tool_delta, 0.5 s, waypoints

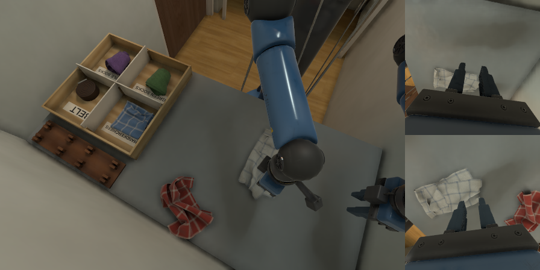R 158 582 94, 0 100 0, -65 0 -76, 28. L 362 546 29, -7 100 5, -50 0 -87, 31. Base. Camera 731, -4 93 37, 100 4 0

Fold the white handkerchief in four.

R504508498500500510503 L500504499498500500500 B500500500
